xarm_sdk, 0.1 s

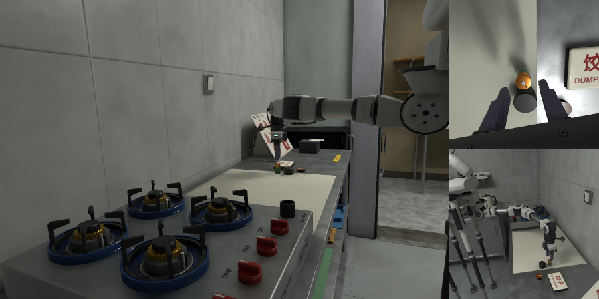R 746 -430 90, 0 0 -100, 18 -98 0, 42. Base. Camera 372 864 372, 44 -88 -18, -90 -44 -5
arm.set_servo_cartesian([746.3, -430.3, 89.7, 179.7, -0.2, 10.4])
arm.set_gripper_position(322)
base.move(0.0, 0.0, 0.0)

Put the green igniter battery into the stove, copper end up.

arm.set_servo_cartesian([747.6, -429.6, 67.9, 179.6, -0.2, 10.4])
base.move(0.2, -0.1, 0.0)
